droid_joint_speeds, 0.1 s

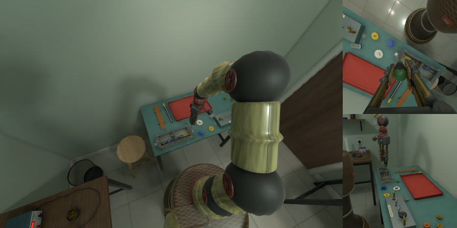R joints 6 4 36 106 0 35 -51, 484 -48 969, -2 0 -100, -70 71 1, 31. Torso joints 266. Base. Camera 47 181 1745, 55 -8 -83, -15 -99 0

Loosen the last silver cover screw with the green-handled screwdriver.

[-0.01, -0.03, 0.01, 0.03, 0.08, -0.03, 2.15, 1.00, 0.000, 0.000, 0.000, 0.00]
